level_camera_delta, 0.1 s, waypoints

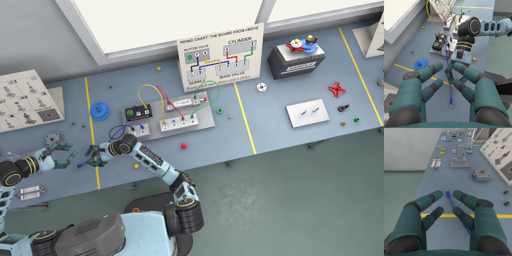R -462 1205 198, -86 47 -21, -24 1 97, 18, tips 19 -17 131, 19 17 131, -19 17 131, -19 -17 131. L -485 1033 197, 58 67 47, 53 13 -84, 17, tips 19 17 131, 19 -17 131, -19 -17 131, -19 17 131. Base. Camera 1302, 0 96 28, 100 0 0

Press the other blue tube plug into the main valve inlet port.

R421546481500494502499t500501500i500500500m500501500r500499500 L448479481496486482501t500500500i500499500r500501500 B500501500
